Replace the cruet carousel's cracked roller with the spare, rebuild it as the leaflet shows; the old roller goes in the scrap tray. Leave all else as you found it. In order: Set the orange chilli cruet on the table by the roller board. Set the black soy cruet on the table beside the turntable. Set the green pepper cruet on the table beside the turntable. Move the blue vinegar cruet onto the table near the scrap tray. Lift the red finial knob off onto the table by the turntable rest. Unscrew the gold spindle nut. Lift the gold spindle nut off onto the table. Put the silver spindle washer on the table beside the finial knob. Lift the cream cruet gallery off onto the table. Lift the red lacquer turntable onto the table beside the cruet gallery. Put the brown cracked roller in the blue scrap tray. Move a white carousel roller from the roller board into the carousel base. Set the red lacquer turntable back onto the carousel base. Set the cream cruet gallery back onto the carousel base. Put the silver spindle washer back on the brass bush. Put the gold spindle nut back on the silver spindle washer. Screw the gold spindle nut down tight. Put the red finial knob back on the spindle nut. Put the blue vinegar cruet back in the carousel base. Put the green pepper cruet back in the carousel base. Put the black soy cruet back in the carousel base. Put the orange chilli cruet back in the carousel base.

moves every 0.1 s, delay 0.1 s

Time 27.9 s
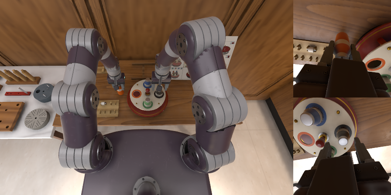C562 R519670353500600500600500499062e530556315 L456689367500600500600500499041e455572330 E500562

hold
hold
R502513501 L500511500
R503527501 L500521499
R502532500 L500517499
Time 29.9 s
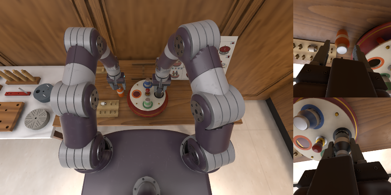C562 R521667354500600500600500499041e531555315 L456679366500600501600500499062e455566328 E500562

R517469517500500500500 L517460489
R530495530 L530473482
R536515534 L539485478
R535525533 L542493474
R531531529 L542497472
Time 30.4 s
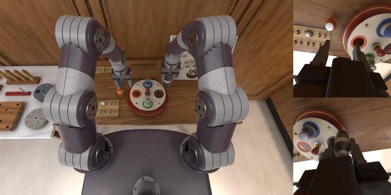C562 R535669368499600499600501499041e539560322 L471669357499600501600501499062e464555317 E500562

R526536524 L542499471
R518542517 L542500471
R511545510 L542500471
R505529504 L542500472
L539501474
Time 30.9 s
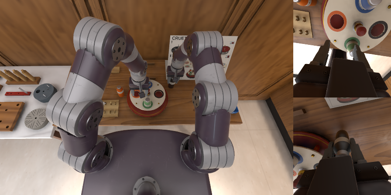C562 R543689376500600499600500499041e544577333 L494669342499600500600501500062e477553308 E500562

L524500482
R499498498
L500500498
hold
hold
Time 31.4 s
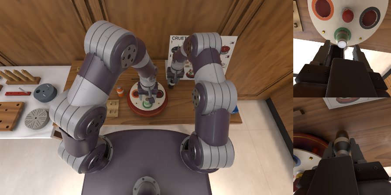C562 R543690376500600500600500499041e544578333 L501669338500600500600500499062e481553307 E500562

hold
hold
L500499498
hold
hold
R500511499 L500513499
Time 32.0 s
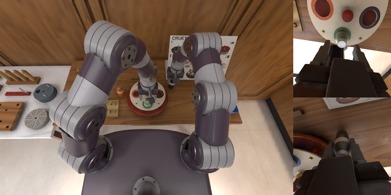C562 R543689376500600500600500499041e544577333 L501669338500600500600500499062e481553307 E500562

R500521499 L500527499
R500517499 L500532499
R499508499 L499530499
L500519499
R499499498 L499508498
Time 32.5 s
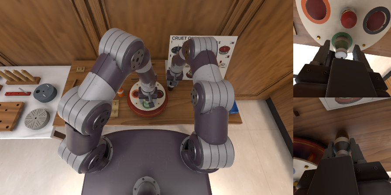C562 R543697376500600500600500499041e543583335 L501684338500600499600500499062e485563313 E500562

hold
hold
hold
R500499499500500500521 L500499499500500500474
L500499499
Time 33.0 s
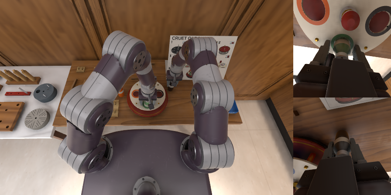C562 R543697376500600500600500499056e544583335 L501685338500600500600500499047e486564314 E500562

hold
hold
R499488499 L500488499
R499468500 L500468500501500500494
R499454499 L498454499
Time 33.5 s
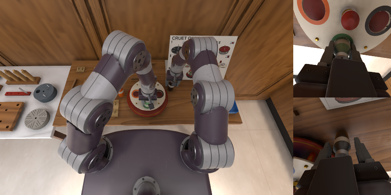C563 R543691376500600500600500499062e543578333 L501679338500600500600500499041e484559310 E500562

R498451498 L497451497
R488456497 L488461494
R474465496 L472479490
R461477495 L460496487499500500500
R454489494e487497496 L457509485e483496505
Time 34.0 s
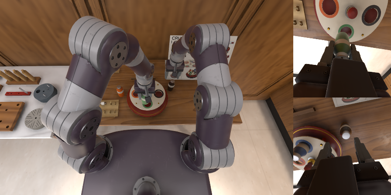C562 R536671376500600501600500499062e538564326 L493663335501600501600499499041e473547302 E500562

R451496493e473499497 L457517484e492498505
R452499492 L459521484
R451500492 L461524485
R451500492 L463528485
R463500493 L470533487
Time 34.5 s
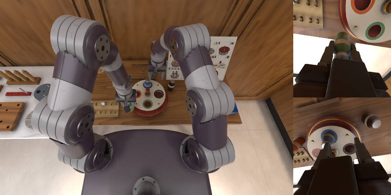C562 R510671373501600500600499499062e523566324 L471675328501600500600499499041e464552310 E500562

R483500496 L480539491
L489532494
R501500499 L497514497
hold
hold
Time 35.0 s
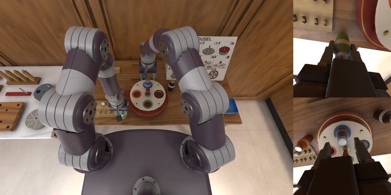C562 R503671371500600500600500499062e521567323 L463690325500600500600500499041e462563318 E500562

L500499498
R500507500 L500506499
R501521500 L500518500
R501530500500499500500 L500520500
R501532500 L501512499
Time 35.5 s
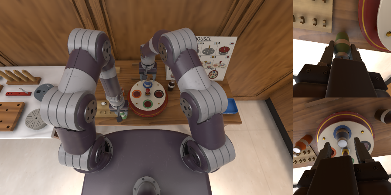C562 R503679372500600500600500500062e520572326 L463696325500600500600500499041e463569322 E500562

R501525499 L501504498
R501512498
R500503498
R500500499 L500499499
hold
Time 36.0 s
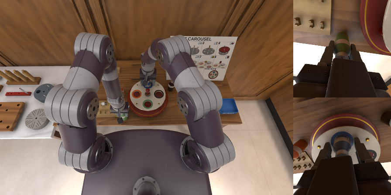C562 R503686372500600500600500500062e519577328 L463697325500600500600500499041e463570323 E500562

hold
R501499499500500500474 L500499499500500500521
hold
hold
hold
